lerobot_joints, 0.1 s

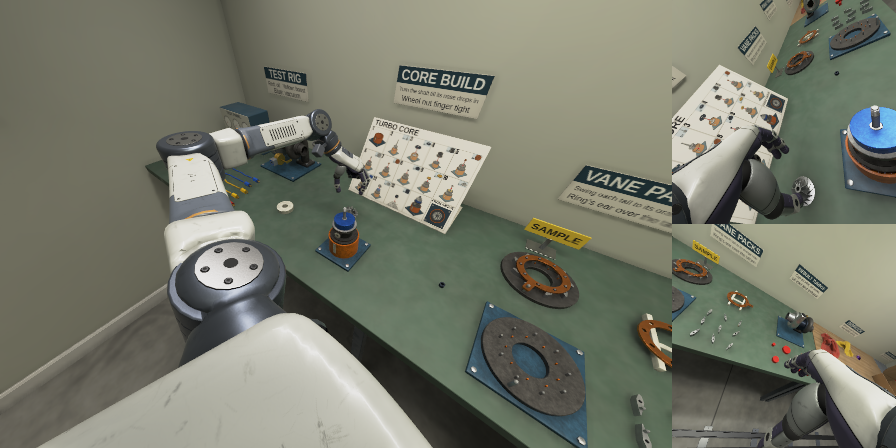R joints -43 72 88 114 90 -98 7, 342 -523 1175, 0 0 -100, 100 0 0, 96, tips 15 -12 123, 21 106 124, 4 106 125, -13 107 122, -28 104 102. L joints 76 91 -79 82 120 -63 -53, 467 559 1000, -1 -1 -100, -80 60 0, 58, tips 15 -10 125, 24 -83 125, 6 -83 125, -10 -40 67, -21 -39 60. Torso joints 705. Base. Head 57 43. Camera 95 69 1422, 40 61 -69, 84 -54 0
{"right_j1.pos": -42.7, "right_j2.pos": 72.2, "right_j3.pos": 87.9, "right_j4.pos": 114.4, "right_j5.pos": 90.3, "right_j6.pos": -98.3, "right_j7.pos": 6.7, "right_grip.pos": 100, "right_thumb_x.pos": 14.9, "right_thumb_y.pos": -12.0, "right_thumb_z.pos": 123.1, "right_index_x.pos": 21.1, "right_index_y.pos": 105.6, "right_index_z.pos": 124.2, "right_middle_x.pos": 3.9, "right_middle_y.pos": 106.3, "right_middle_z.pos": 125.3, "right_ring_x.pos": -12.6, "right_ring_y.pos": 106.7, "right_ring_z.pos": 121.6, "right_little_x.pos": -28.1, "right_little_y.pos": 104.4, "right_little_z.pos": 102.2, "left_j1.pos": 76.4, "left_j2.pos": 91.5, "left_j3.pos": -78.7, "left_j4.pos": 82.5, "left_j5.pos": 119.8, "left_j6.pos": -63.5, "left_j7.pos": -52.9, "left_grip.pos": 60, "left_thumb_x.pos": 15.2, "left_thumb_y.pos": -10.2, "left_thumb_z.pos": 124.6, "left_index_x.pos": 23.8, "left_index_y.pos": -83.2, "left_index_z.pos": 125.3, "left_middle_x.pos": 6.3, "left_middle_y.pos": -83.2, "left_middle_z.pos": 124.8, "left_ring_x.pos": -10.1, "left_ring_y.pos": -40.1, "left_ring_z.pos": 66.6, "left_little_x.pos": -21.3, "left_little_y.pos": -38.9, "left_little_z.pos": 59.6, "t1.pos": 705.1, "forward.pos": 0.0, "left.pos": 0.0, "turn_left.pos": 0.0, "pan.pos": 57.0, "tilt.pos": 43.3}

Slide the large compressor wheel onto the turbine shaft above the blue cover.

{"right_j1.pos": -42.7, "right_j2.pos": 72.2, "right_j3.pos": 88.0, "right_j4.pos": 114.4, "right_j5.pos": 90.3, "right_j6.pos": -98.4, "right_j7.pos": 6.6, "right_grip.pos": 100, "right_thumb_x.pos": 14.9, "right_thumb_y.pos": -12.0, "right_thumb_z.pos": 123.1, "right_index_x.pos": 21.1, "right_index_y.pos": 105.6, "right_index_z.pos": 124.3, "right_middle_x.pos": 3.9, "right_middle_y.pos": 106.3, "right_middle_z.pos": 125.3, "right_ring_x.pos": -12.6, "right_ring_y.pos": 106.7, "right_ring_z.pos": 121.6, "right_little_x.pos": -28.1, "right_little_y.pos": 104.3, "right_little_z.pos": 102.2, "left_j1.pos": 72.5, "left_j2.pos": 86.6, "left_j3.pos": -81.0, "left_j4.pos": 73.4, "left_j5.pos": 123.6, "left_j6.pos": -60.1, "left_j7.pos": -60.8, "left_grip.pos": 61, "left_thumb_x.pos": 15.4, "left_thumb_y.pos": -9.7, "left_thumb_z.pos": 124.6, "left_index_x.pos": 23.9, "left_index_y.pos": -83.4, "left_index_z.pos": 125.3, "left_middle_x.pos": 6.2, "left_middle_y.pos": -83.4, "left_middle_z.pos": 124.9, "left_ring_x.pos": -10.1, "left_ring_y.pos": -40.1, "left_ring_z.pos": 66.7, "left_little_x.pos": -20.7, "left_little_y.pos": -38.9, "left_little_z.pos": 59.3, "t1.pos": 705.1, "forward.pos": 0.0, "left.pos": -0.1, "turn_left.pos": 0.0, "pan.pos": 56.9, "tilt.pos": 43.3}
